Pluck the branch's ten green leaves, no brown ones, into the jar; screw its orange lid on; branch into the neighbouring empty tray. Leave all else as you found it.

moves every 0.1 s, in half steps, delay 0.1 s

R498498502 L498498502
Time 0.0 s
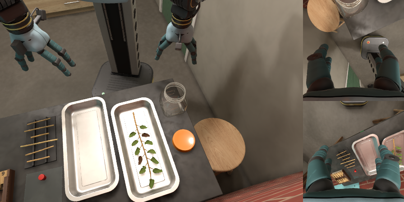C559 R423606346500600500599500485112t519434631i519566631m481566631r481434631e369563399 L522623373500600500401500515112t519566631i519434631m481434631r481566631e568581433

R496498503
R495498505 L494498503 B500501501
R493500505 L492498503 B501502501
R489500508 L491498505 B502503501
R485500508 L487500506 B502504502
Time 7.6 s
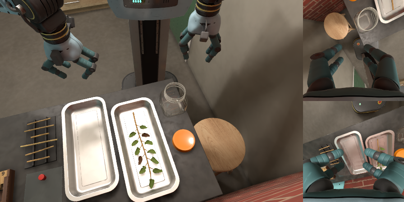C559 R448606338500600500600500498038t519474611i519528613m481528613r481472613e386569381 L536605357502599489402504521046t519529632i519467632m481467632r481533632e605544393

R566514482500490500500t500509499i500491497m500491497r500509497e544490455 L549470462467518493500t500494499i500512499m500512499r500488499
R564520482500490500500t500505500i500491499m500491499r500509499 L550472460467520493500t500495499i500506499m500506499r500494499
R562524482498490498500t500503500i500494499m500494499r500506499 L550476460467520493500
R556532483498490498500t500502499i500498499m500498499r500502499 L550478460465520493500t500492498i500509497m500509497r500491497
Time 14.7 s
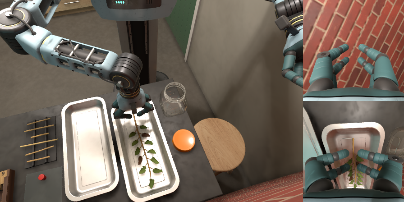C559 R485644326500600500597500525015t519484609i519516609m481516609r481484609e414583355 L584569304485491401462592498022t519519631i519481631m481481631r481519631e609596430

L491464471421504411500
L455478473418506404500
L415492473417510398500
L375506477414516390500
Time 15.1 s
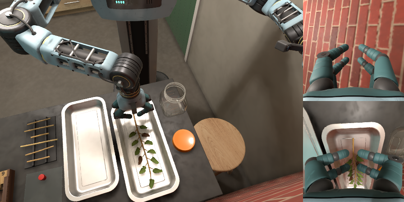C559 R485644326500600500597500525015t519484609i519516609m481516609r481484609e414582355 L583563299470461413509590457022t519519631i519481631m481481631r481519631e605605419

L340522487409522387500e465512392
L316538499405530383500e464492388
L306554512403538384500e462474387
L312570527403546384500e460458387
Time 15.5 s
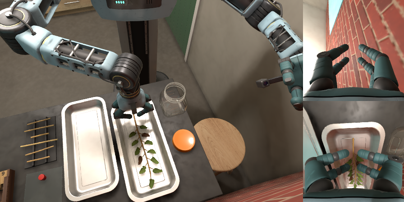C559 R485644326500600500597500525015t519484609i519516609m481516609r481484609e414582355 L561566297438453437543547423022t519519631i519481631m481481631r481519631e601607407

L330584539403552386500e459444393
L361596546408560389500e458428401
L403600550413564394500e458420411
L445596547423566399500e460410423
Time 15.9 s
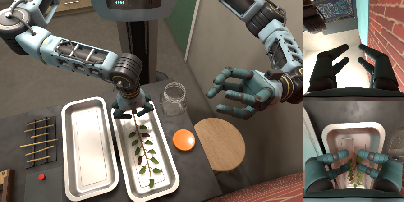C559 R485645326500600500597500525015t519484609i519516609m481516609r481484609e414583355 L531579302404482478526474407022t519519631i519481631m481481631r481519631e595600389

L484584543433566405500e460410435
L520568537446564413500e462410449
L543548532457558422500e463418455
L559530525467550432500e467426469
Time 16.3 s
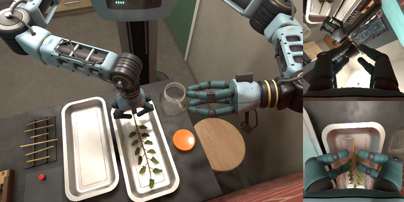C559 R485644326500600500597500525015t519484609i519516609m481516609r481484609e414582355 L526595310406533512470440426022t519519631i519481631m481481631r481519631e589586379

L562512521477542441500e470432474
L559502517482534452500e475444480
L549496513490526463500e475456486
L532494509494516477500
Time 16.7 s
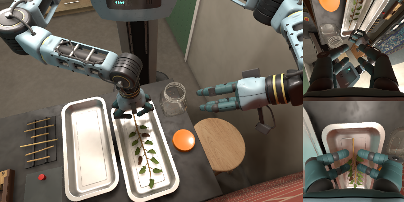C559 R485644326500600500597500525015t519484609i519516609m481516609r481484609e414582355 L536600313428565525433447448022t519519631i519481631m481481631r481519631e585575375

hold
L505496505499504494500
hold
hold
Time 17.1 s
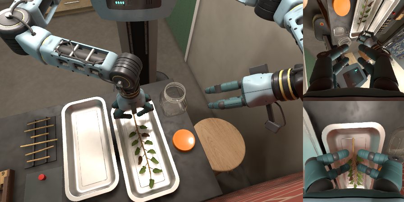C559 R485644326500600500597500525015t519484609i519516609m481516609r481484609e414583355 L541600314437573529425453454022t519519631i519481631m481481631r481519631e584571374

hold
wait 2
L495498505
hold
hold
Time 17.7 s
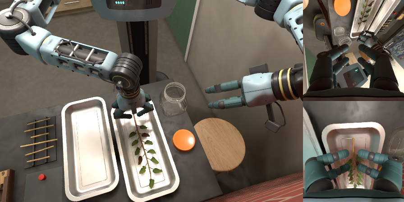C559 R485644326500600500597500525015t519484609i519516609m481516609r481484609e414583355 L541599314438573529424454454022t519519631i519481631m481481631r481519631e584571374

hold
R495520509e500502500
R492540513
R492558513
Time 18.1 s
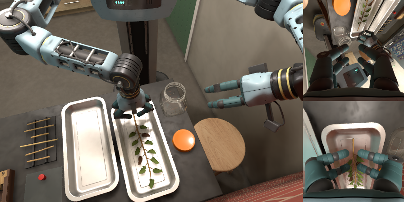C559 R485646326500600500597500525015t519484609i519516609m481516609r481484609e414583355 L540599315438573529424454454022t519519631i519481631m481481631r481519631e584571374

R495564509
R497560505
R498550502
R498536502
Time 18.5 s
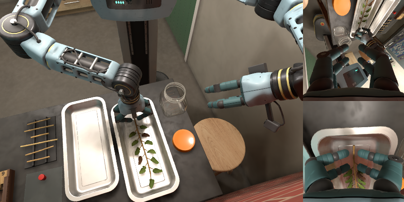C559 R484656328500600500597500525015t519484609i519516609m481516609r481484609e414586355 L540599315438573529424454454022t519519631i519481631m481481631r481519631e584571374

R498524502
R498512502
hold
hold
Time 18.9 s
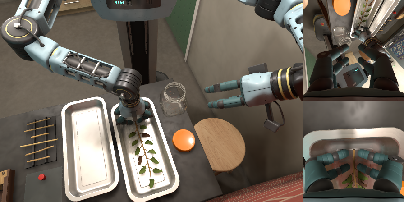C559 R484660328500600500597500525015t519484609i519516609m481516609r481484609e414589355 L540599315438573529424454454022t519519631i519481631m481481631r481519631e584571374

R498500502
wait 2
R498502502
R498506502
R498508502
R498498502
hold
R498498500
hold
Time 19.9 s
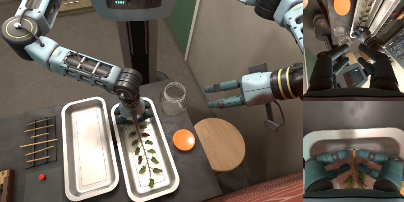C559 R484660328500600500597500525015t519485609i519516609m481515609r481485609e414589355 L540599315438573529424454454022t519519631i519481631m481481631r481519631e584571374

hold
hold
Rt500505500i500495500m500495500r500505500
hold
Rt500505500i500495500m500495500
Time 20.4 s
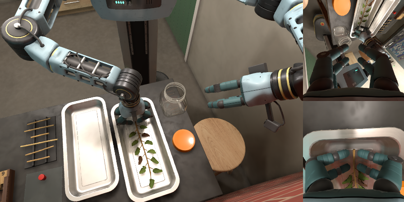C559 R484660328500600500597500525011t519486609i519514609m481514609r481486609e414589355 L540599315438573529424454454022t519519631i519481631m481481631r481519631e584571374

Rt500505500i500495500m500495500r500505500
Rt500505500i500495500m500495500r500505500
R498500502t500505500i500495500m500495500r500505500
Rt500504500i500495500m500495500r500505500
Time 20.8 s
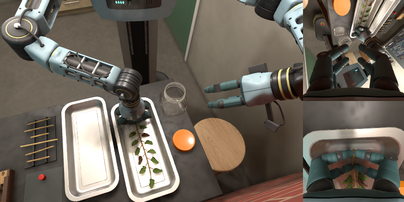C559 R484660328500600500597500525000t519493609i519508609m481508609r481492609e414589355 L540599315438573529424454454022t519519631i519481631m481481631r481519631e584571374

Rt500502498i500496497m500496497r500504497
hold
R498502502
Rt500502499
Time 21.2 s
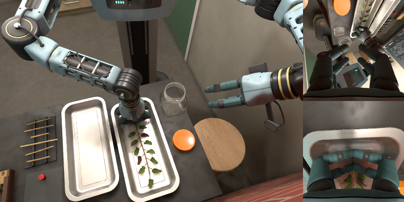C559 R484660328500600500597500525000t519494608i519506608m481506608r481494608e414589355 L540599315438573529424454454022t519519631i519481631m481481631r481519631e584571374

Rt500502499i500497498m500497498r500503498
hold
R498498502t500503498i500496497m500496497r500504497 L499496504
R498490502 L499494504
R498478500i500494496m500495496r500505496 L499488506
R498464500 L497484509
R498452502t500504497i500493495m500493495r500506495 L496486511
